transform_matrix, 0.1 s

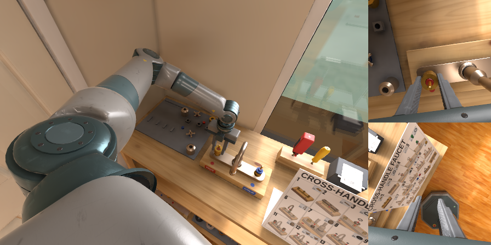R 463 -277 407, 0 0 -100, -82 -58 -1, 40. L 541 282 103, 0 0 -100, 26 -97 0, 38. Base. Head 47 48. Camera 108 57 815, 45 49 -75, 73 -68 0
right matrix: 0.576 -0.817 0.005 0.463 -0.817 -0.576 0.002 -0.277 0.001 -0.005 -1.000 0.407; gripper: 0.040
left matrix: 0.966 0.258 -0.002 0.541 0.258 -0.966 0.001 0.282 -0.001 -0.002 -1.000 0.103; gripper: 0.038
base: 0.000 0.000 0.000
head: 0.825 0.840

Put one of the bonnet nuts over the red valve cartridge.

right matrix: 0.576 -0.817 0.005 0.463 -0.817 -0.576 0.001 -0.276 0.002 -0.005 -1.000 0.407
left matrix: 0.967 0.254 -0.003 0.542 0.254 -0.967 0.002 0.282 -0.002 -0.003 -1.000 0.105; gripper: 0.026
